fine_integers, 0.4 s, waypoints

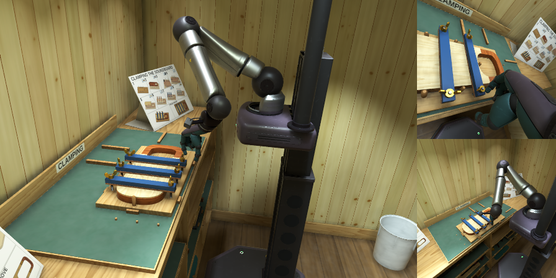R 309 169 123, 0 0 -100, 78 -63 0, 29, tips 15 16 124, 15 78 125, 7 43 74, -10 41 66, -21 40 59. Base. Camera 117 1185 647, 12 -91 -41, -99 -15 5
30902,16854,12297,-28312,-13549,30,2921,1522,1630,12426,1504,7770,12537,653,4330,7395,-959,4052,6633,-2109,3957,5932,0,0,0

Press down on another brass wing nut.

30734,16627,11897,-28320,-13553,71,3038,1527,1617,12425,1560,7835,12558,651,4382,7318,-964,4021,6605,-2177,3955,5872,36,-20,-7
